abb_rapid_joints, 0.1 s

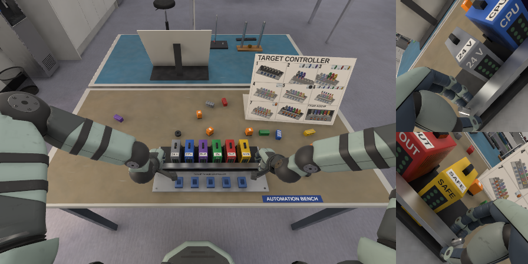R joints 117 42 21 125 16 44 -33, 452 -243 860, 5 0 -100, 100 -1 5, 19, tips 14 20 105, 21 52 106, 6 52 106, -8 36 47. L joints 106 25 42 123 47 49 -2, 451 142 860, 6 0 -100, -100 0 -6, 19, tips 11 -21 104, 19 -52 105, 4 -52 106, -8 -37 47. Torso joints 767. Base. Head 0 53. Camera 129 -1 1493, 60 0 -80, 0 -100 0
T_ROB_R: MoveAbsJ [116.9,41.9,20.6,125.0,16.2,44.1,-32.9], vmax, fine, tool0;
T_ROB_R: g_MoveTo 19.2;
T_ROB_R: Set_thumb [13.7,20.3,104.8];
T_ROB_R: Set_index [20.7,52.0,105.5];
T_ROB_R: Set_middle [5.9,52.2,105.6];
T_ROB_R: Set_ring [-8.3,36.5,47.0];
T_ROB_L: MoveAbsJ [106.0,24.9,42.1,123.4,46.7,48.6,-1.6], vmax, fine, tool0;
T_ROB_L: g_MoveTo 18.9;
T_ROB_L: Set_thumb [11.2,-20.7,104.3];
T_ROB_L: Set_index [19.0,-52.3,104.8];
T_ROB_L: Set_middle [3.9,-52.1,105.8];
T_ROB_L: Set_ring [-8.5,-36.6,47.0];
Set_torso [767.4];
Set_base [0.0,0.0,0.0];
Set_head [-0.1,52.6];

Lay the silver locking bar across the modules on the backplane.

T_ROB_R: MoveAbsJ [119.7,42.4,20.3,126.4,18.3,43.2,-31.6], vmax, fine, tool0;
T_ROB_R: g_MoveTo 29.4;
T_ROB_R: Set_thumb [13.7,14.3,104.7];
T_ROB_R: Set_index [20.7,60.0,105.5];
T_ROB_R: Set_middle [5.9,60.2,105.6];
T_ROB_R: Set_ring [-8.3,35.5,49.0];
T_ROB_L: MoveAbsJ [108.3,25.2,42.8,125.0,48.8,47.2,0.2], vmax, fine, tool0;
T_ROB_L: g_MoveTo 29.2;
T_ROB_L: Set_thumb [12.2,-14.7,104.3];
T_ROB_L: Set_index [19.0,-59.3,105.8];
T_ROB_L: Set_middle [3.9,-61.1,105.8];
T_ROB_L: Set_ring [-8.5,-35.6,49.0];
